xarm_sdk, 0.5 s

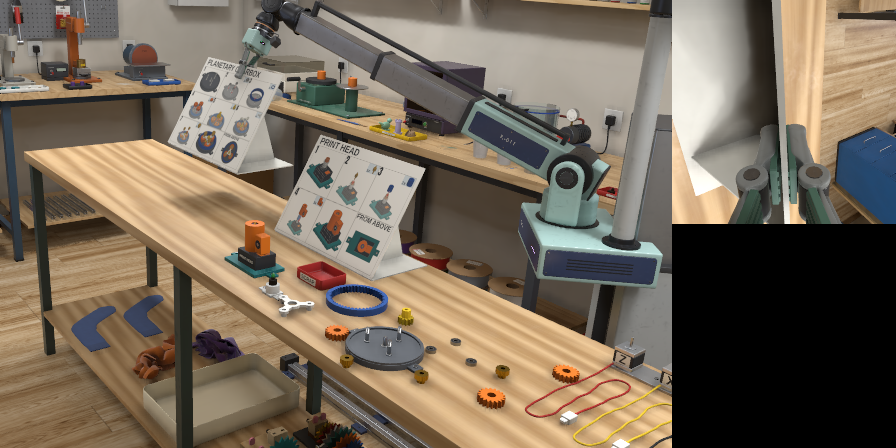R 987 -288 400, 36 35 -86, 62 60 50, 2. Base. Camera 503 1917 707, 8 -94 -32, -99 -10 5
arm.set_servo_cartesian([986.7, -288.2, 400.4, 149.7, 0.1, 133.8])
arm.set_gripper_position(21)
base.move(0.0, 0.0, 0.0)

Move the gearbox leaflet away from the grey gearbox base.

arm.set_servo_cartesian([944.8, -328.0, 286.5, 149.7, 0.0, 133.8])
arm.set_gripper_position(0)
